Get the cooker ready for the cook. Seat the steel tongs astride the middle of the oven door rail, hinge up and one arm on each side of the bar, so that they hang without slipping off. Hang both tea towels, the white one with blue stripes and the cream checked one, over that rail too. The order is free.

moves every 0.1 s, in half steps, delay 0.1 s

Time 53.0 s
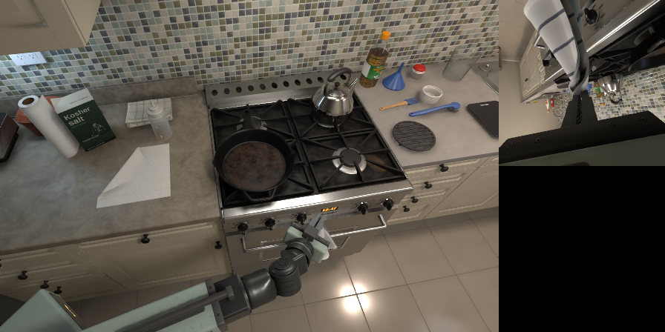C554 R553698346550541576416500555004e496671285

R467504579499488502500
R457506573499492502500
R447508560497496503500
R441512549495498504500
R439522541491498505500
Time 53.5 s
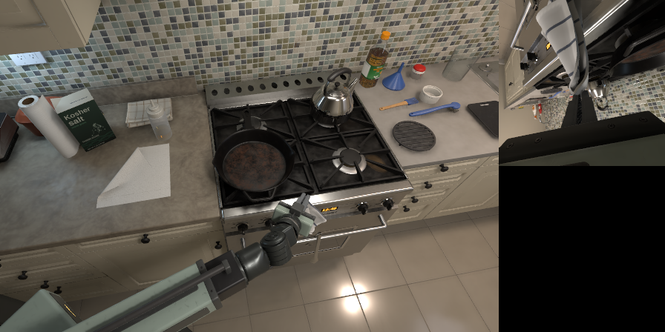C554 R542700365543544579413499548004e493671299

R444532535488498508500
R458542527483498511500
R473550521479498515500
R486554510477498515500
R495554504475500514500
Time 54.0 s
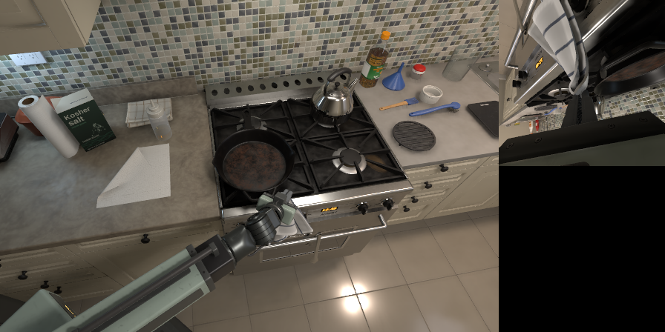C554 R531710373538558572412498548004e485671310

R499552496475502514500
R502550491475504514500
R504548486472502512500
R506546484472500512500
R508542479472498512500
